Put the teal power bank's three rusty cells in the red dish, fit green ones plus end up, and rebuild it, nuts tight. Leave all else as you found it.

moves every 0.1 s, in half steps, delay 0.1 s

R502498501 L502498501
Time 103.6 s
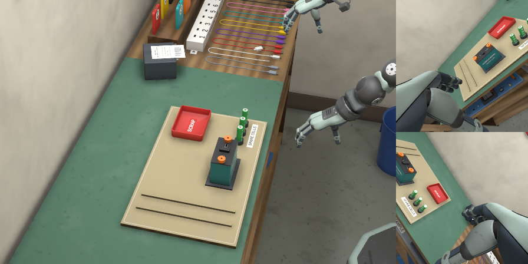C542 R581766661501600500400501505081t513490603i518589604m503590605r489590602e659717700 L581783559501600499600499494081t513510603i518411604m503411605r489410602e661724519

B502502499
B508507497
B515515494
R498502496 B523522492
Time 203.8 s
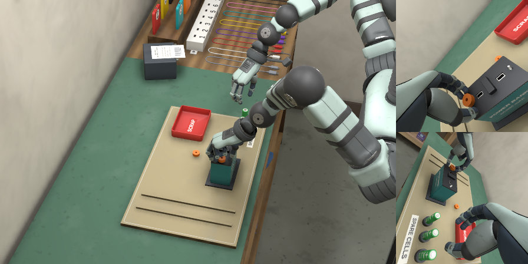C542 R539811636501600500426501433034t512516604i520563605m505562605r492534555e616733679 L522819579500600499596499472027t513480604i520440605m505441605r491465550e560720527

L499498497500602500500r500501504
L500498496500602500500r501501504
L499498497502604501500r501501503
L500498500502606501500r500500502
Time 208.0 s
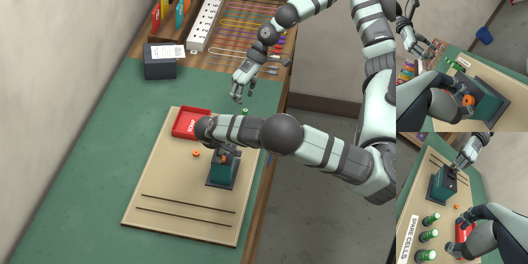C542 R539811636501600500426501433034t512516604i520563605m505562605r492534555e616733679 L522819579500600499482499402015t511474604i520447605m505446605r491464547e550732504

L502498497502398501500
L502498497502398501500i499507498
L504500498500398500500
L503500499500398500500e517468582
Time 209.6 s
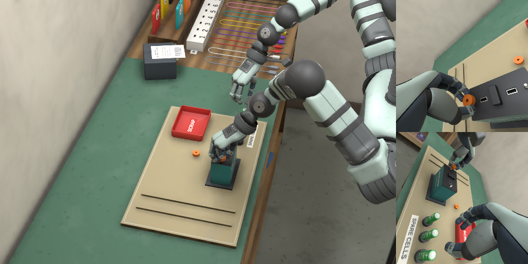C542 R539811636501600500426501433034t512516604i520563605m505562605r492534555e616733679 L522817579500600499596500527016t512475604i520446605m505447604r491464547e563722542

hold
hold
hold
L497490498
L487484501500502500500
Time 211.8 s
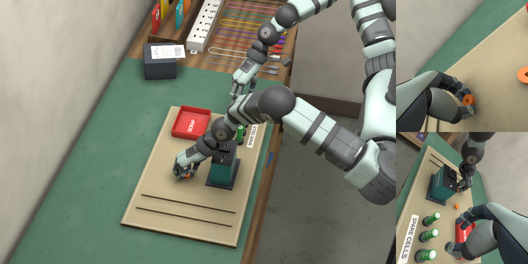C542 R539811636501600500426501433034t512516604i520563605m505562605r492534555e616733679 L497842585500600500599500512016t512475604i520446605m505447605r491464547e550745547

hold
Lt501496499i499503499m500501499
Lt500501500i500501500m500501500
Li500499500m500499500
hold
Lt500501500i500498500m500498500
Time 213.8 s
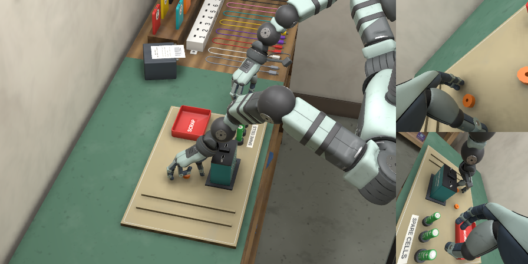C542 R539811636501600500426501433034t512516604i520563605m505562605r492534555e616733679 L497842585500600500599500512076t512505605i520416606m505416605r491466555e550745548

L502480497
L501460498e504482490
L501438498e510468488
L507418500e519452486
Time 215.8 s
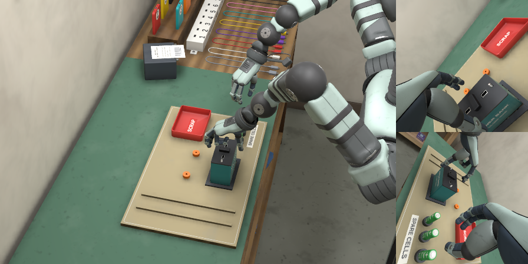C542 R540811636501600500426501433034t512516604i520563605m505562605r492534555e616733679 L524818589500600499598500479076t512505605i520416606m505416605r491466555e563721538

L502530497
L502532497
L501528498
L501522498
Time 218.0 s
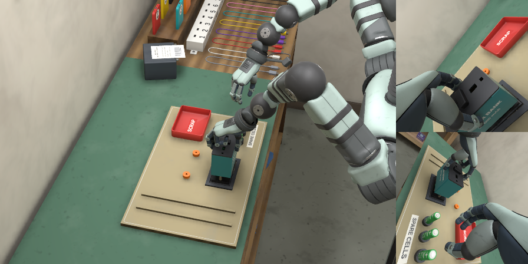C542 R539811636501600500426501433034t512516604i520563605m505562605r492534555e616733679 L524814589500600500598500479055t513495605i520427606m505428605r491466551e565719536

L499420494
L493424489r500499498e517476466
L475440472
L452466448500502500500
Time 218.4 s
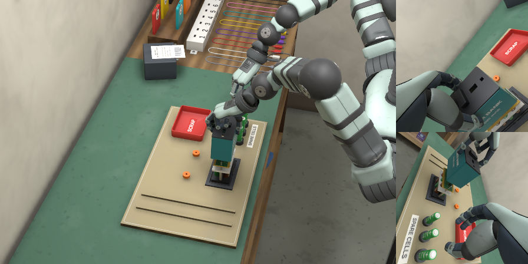C542 R540811637501600500426501433034t512516604i520563605m505562605r492534555e616733679 L521798587500600500598500479055t513495605i520427606m505428605r491465549e569713528

L433488430
L424496421
L424498419
L426498418
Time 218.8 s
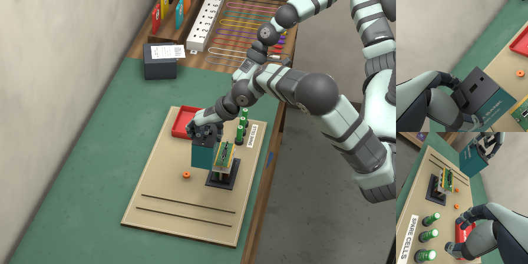C542 R539811636501600500426501433034t512516604i520563605m505562605r492534555e616733679 L506797571501600499598499478055t513495605i520427606m505428605r491465549e565715515

L427506421
L429522425
L442550438
L463578460501500503500
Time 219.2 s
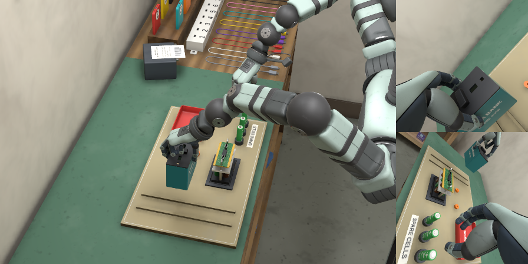C542 R539811636501600500426501433034t512516604i520563605m505562605r492534555e616733679 L491802556501600499598499478055t513495605i520427606m505428605r491465549e559721506

L483592482
L497588493
L503568499
L504544500e478530505
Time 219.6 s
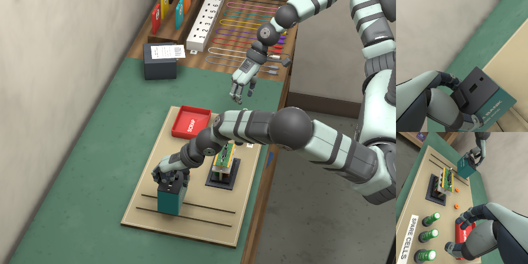C542 R539811636501600500426501433034t512516604i520563605m505562605r492534555e616733679 L488821553500600499598500478055t513495605i520427606m505428605r491465549e551729507

L503526499500500500500e485522502
L501518498
L503512499
hold
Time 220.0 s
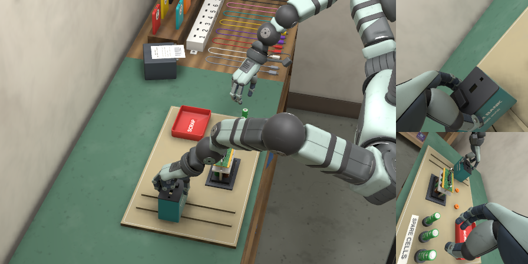C542 R539811636501600500426501433034t512516604i520563605m505562605r492534555e616733679 L488826553500600499598500478055t513495605i520427606m505428605r491465549e549733507

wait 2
Lt500497500i500501500m500502500
Lt499500500i500501500m500501500
Lt500501500i500499500m500499500
hold
Lt500501500i500498500m500498500
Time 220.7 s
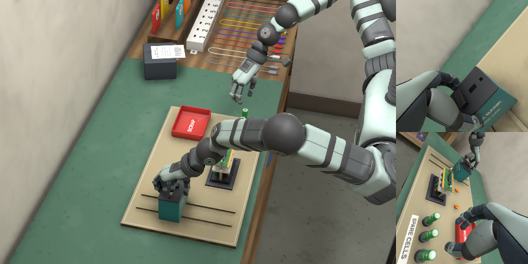C542 R539811636501600500426501433034t512516604i520563605m505562605r492534555e616733679 L489826554500600499598500478058t512496605i520426606m505426605r491465549e549733507

Li500498500
Lt500505500i500495500m500495500
Lt500506500i500494500m500493500r500501503
Li500495500r500501505
hold
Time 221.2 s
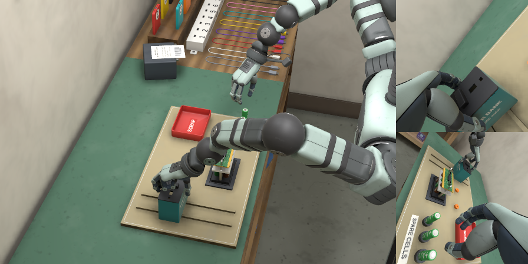C542 R539811636501600500426501433034t512516604i520563605m505562605r492534555e616733679 L489826554500600499598500478070t512502605i520419606m505419605r491466552e549733507

Lr500500504
hold
L501492498
L501482498
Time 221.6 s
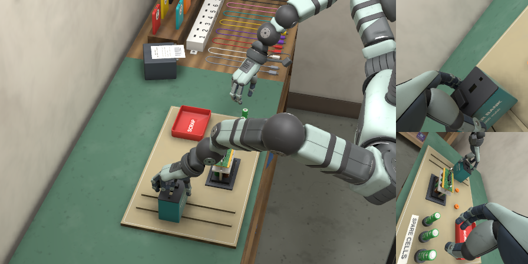C542 R539811636501600500426501433034t512516604i520563605m505562605r492534555e616733679 L489825554500600499598500478071t512503605i520419606m505419605r491466555e549732507

L504466500
L510450504
L521452516
L540470537
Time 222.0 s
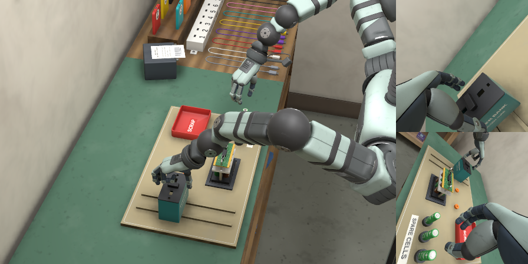C542 R539811636501600500426501433034t512516604i520563605m505562605r492534555e616733679 L490817555500600500598500478071t512503605i520419606m505419605r491466555e553727507

L556488554
L566496568
L573500572501500503500
L576500571
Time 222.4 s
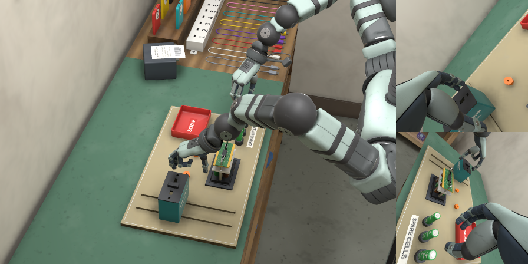C542 R539811636501600500426501433034t512516604i520563605m505562605r492534555e616733679 L503815569499600500598501478071t512503605i520419606m505419605r491466555e556723517

L574498570
L574498570
L568502564e515500562
L557508555502500501500
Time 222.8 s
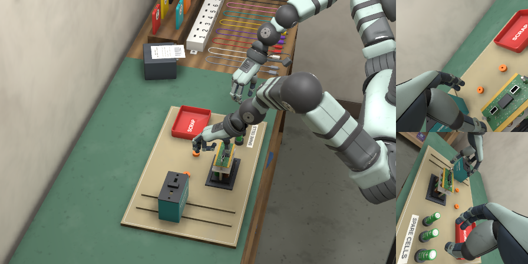C542 R540811637501600500426501433034t512516604i520563605m505562605r492534555e616733679 L519815584498600499598502478071t512503605i520419606m505419605r491466555e560721531

L540516537
L523522517
L510518504
hold
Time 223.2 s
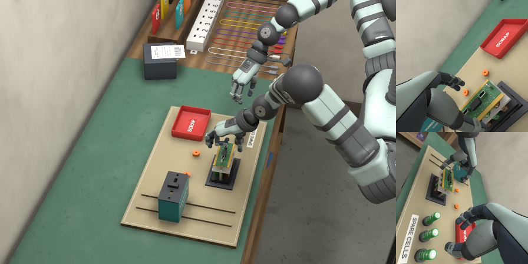C542 R539811637501600500426501433034t512516604i520563605m505562605r492534555e616733679 L524819590498600500598502478071t512503605i520419606m505419605r491466555e561723538

hold
hold
L499506497m500502500
L499514494t500496500i500504500m500505500
L499520494
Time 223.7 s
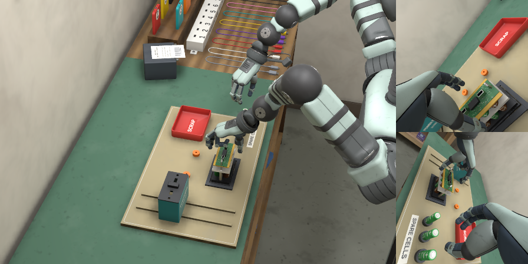C542 R540811636501600500426501433034t512516604i520563605m505562605r492534555e616733679 L524821590498600500598502478071t512502605i520419606m505420605r491466555e560724538

L500524496m500505500
L500522496t500497500i500503500
L502516497t500499500i500499500m500501500
L501508498t500495500i500502500m500503500r500500499
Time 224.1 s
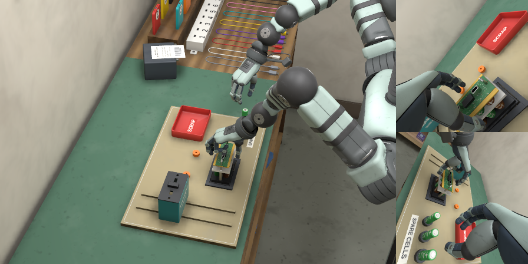C542 R539811636501600500426501433034t512516604i520563605m505562605r492534555e616733679 L524825589498600500598502478061t512498605i520424606m505425605r491466555e559727540

Lt500499500m500501500r500501500
Lt500499500i499500500m500501500
Lt500494500i500503500m500503500r500500499
Lt500499500i500502500m500501500r500499500
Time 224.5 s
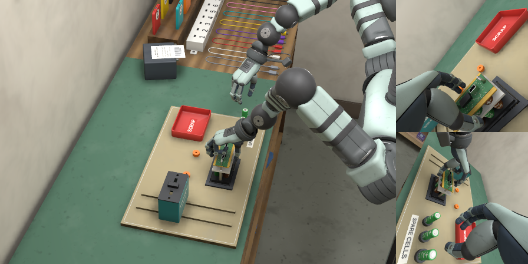C542 R539811636501600500426501433034t512516604i520563605m505562605r492534555e616733679 L524826589498600500598502478057t512495605i520425606m505427605r491467555e558727540

Lt500496500i500505500m500504500r500500501
Li500507500m500505500r500500501
Li500508500m500505500
Lt500497500i500503500m500505500
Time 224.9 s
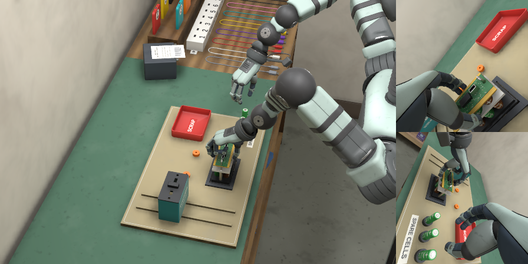C542 R539811636501600500426501433034t512516604i520563605m505562605r492534555e616733679 L524826589498600500598502478047t512491605i520432606m505432605r491466555e558727540

Li500503500
Lt500497500i500501500m500501500
Lt500499500i500502500m500501500
Lt500494499i500503499m500504499r500500498
Li500504499
Lt501493499i500505499m500505499r500500497
L502496497m500505499
L502494497r500500498
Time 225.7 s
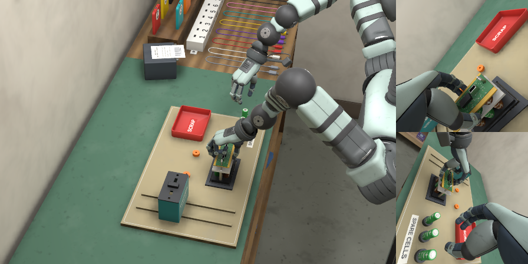C542 R539811636501600500426501433034t512516604i520563605m505562605r492534555e616733679 L524826589498600500598502478042t513489604i520434605m505434605r491466553e558727540

Lr500500498
Lr500500498
hold
Lr500499498
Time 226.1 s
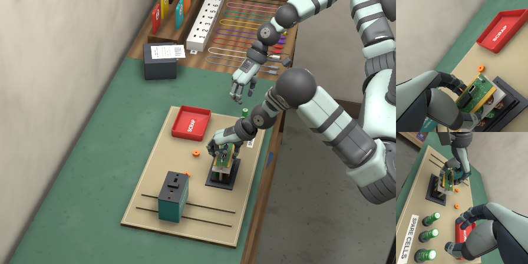C542 R539811636501600500426501433034t512516604i520563605m505562605r492534555e616733679 L523826589498600500598502478042t513489604i520435605m505435605r491466550e559727540

L504496498
L504486498
L503476499
L501466498
L502462497
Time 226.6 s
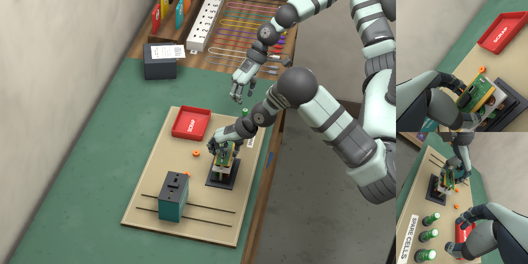C542 R539811636501600500426501433034t512516604i520563605m505562605r492534555e616733679 L524822589498600500598502478042t513489604i520435605m505435605r491465549e560724538

L502462489
L499466478
L495476459
L493488436
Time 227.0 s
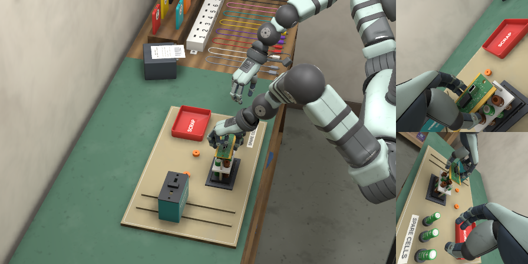C542 R540811637501600500426501433034t512516604i520563605m505562605r492534555e616733679 L523815587498600500598502478042t513490604i520435605m505435605r491465549e562719532

L492496415
L490498399e491496409
L489498394e493502399
L489502394500502500500
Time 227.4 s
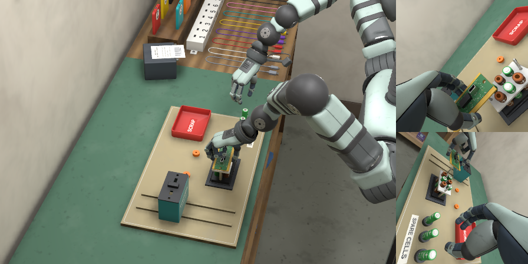C542 R539811636501600500426501433034t512516604i520563605m505562605r492534555e616733679 L521814568498600500598502478042t513490604i520435605m505435605r491465549e561718513

L491518402
L492538415
L494566442
L496588469
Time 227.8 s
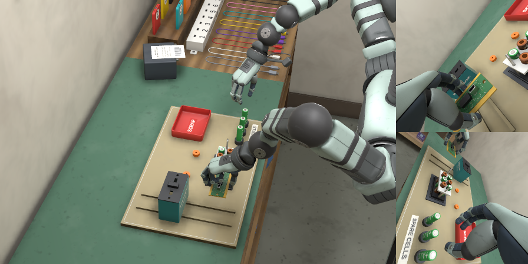C542 R540811636501600500426501433034t512516604i520563605m505562605r492534555e616733679 L519820549498600501597502477042t513490604i520435605m505435605r491465549e558724497

L500586488
L502570497
L503548499499498502500t499493500r500499499
L503530499
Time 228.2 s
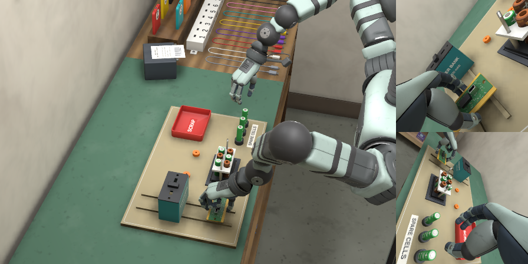C542 R539811636501600500426501433034t512516604i520563605m505562605r492534555e616733679 L519838546498600500597502477042t513490604i520435605m505435605r491465549e550734501

L503518499e487522499
L501514498e490520494
L501508498e494510498
Le497502501
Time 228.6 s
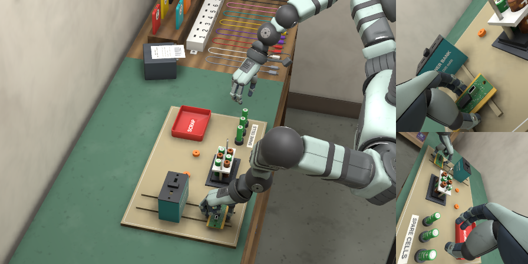C542 R539811636501600500426501433034t512516604i520563605m505562605r492534555e616733679 L519842546498600500597502478042t512490605i520435605m505435605r491464548e548737501

hold
hold
hold
Lt501492499i499503500
Rt500497501i499504501m500497498
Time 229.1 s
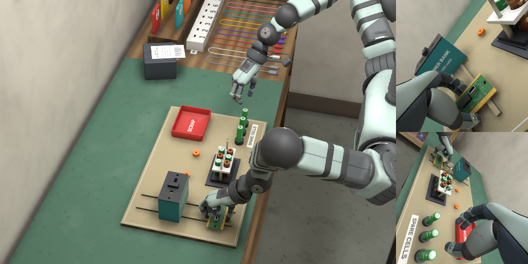C542 R539811636501600500426501433034t512516604i520563605m505562605r492534555e616733679 L519842546498600500597502478042t512490605i520435605m505435605r491464548e548737501

Rt500489501i497513501m499486490
Rt501481500i496521500m499475473
Rt501478498i495521497m500479465
Rt501483498i495513497m501489470
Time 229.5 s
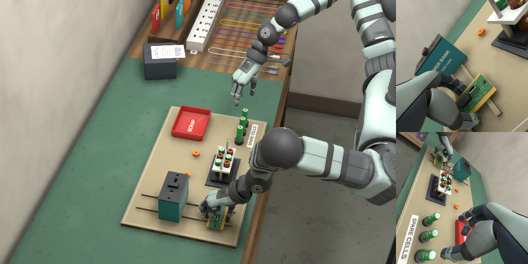C542 R539811636501600500426501433050t513499605i516584606m504538579r492534555e616733679 L519842546498600500597502478042t512489604i520435605m505435605r491464548e548737501

Rt500491498m501498487
Rm501499495
Rm500500497
hold
hold
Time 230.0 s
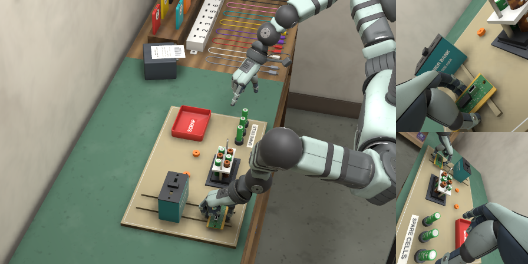C542 R539811636501600500426501433059t513490603i513587604m505536564r492534555e616733679 L519842546498600500597502478042t512489604i520435605m505435605r491464548e548737501

hold
R499500490502502501500t500503501i500499500 Lt501494500
R498500477503504502500t500509501i500496501 Lt500497500i500501500m500502500
R492502460506504506500t500512501i500493500 Lt499500500i500499500m500499500
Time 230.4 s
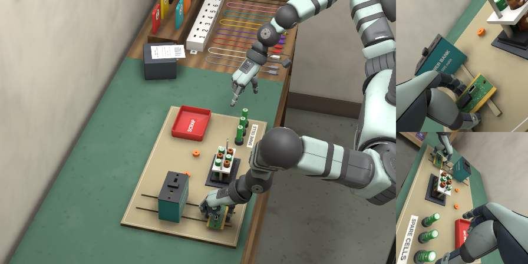C542 R539811633500600502424501435051t513495604i513582606m505536563r492534555e615732678 L519842546498600500597502478043t513490605i520435605m505435605r491464548e548737501

R489504443507506507500t500513501i500492500 L501498498t499500500
R485506427509508508500t500512500i500492499 L501488498t500501500i500499500m500499500
R482506416511510509500t500512500i500492500 L501474498i500499500m500499500
R481506410512510510500t500512500i500491500 L502456497t500502500i500498500m500498500
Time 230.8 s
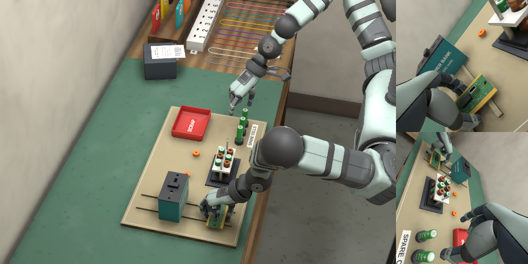C542 R535813620495600508421501439034t513508605i513573605m505536563r492534555e605727669 L519839546498600500597502478046t512491605i520433605m505433605r491464548e549735500

R481506410512510510500t500511500i500489500 L500444496500504500500t500505500i500494500m500494500r500500501
R480508412512510510500t500508500i500489500 L500450496500514500500t500507500i500492500m500492500r500501504
R481508414511510509500t500498500i500498500 L500462496500526500500t500504500m500493500r500502505
R484514428509508508500t500504499i500493499m500500499r500500499e447496415 L496464491498544499500r500501505
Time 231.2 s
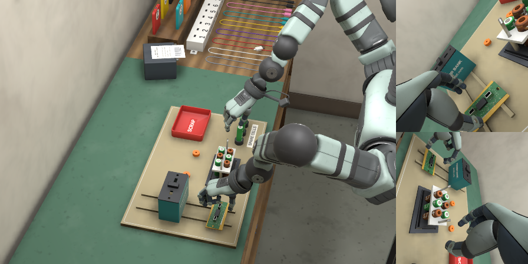C542 R531815602489598518417501445019t513518605i513562606m505536563r492534555e591721648 L519829546498600500595502468059t512497605i520426605m505426605r491465551e555730492

R488520448507506507500t500501500i500497500m500501500r500500501e456508435 L496456488498562499500r500501504
R495522471t500501500i500498500r500500501 L496446488500572500500
R501518491t500505499i500494499m500500499r500500499 L498442489498576499500
R503510502t500502500i500498500m500499500r500500499 L496446491498572499500
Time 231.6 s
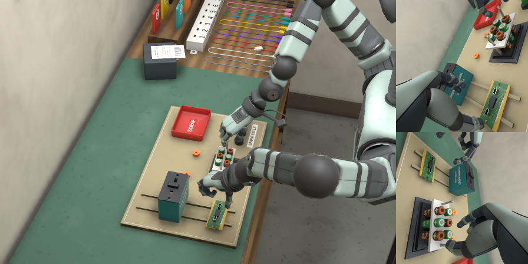C542 R529819594487597522415501447013t513521604i513557605m505537562r492534555e584722639 L517817542499600500563500422060t512497605i520425605m505424605r491466555e565732474

Rt500504499i500496499m500500499 L498452492498562499500
Rt500499500i500502500m500500501r500500501 L500466493498544499500
L500480496498528499500
Rt500498501 L501490498498514499500
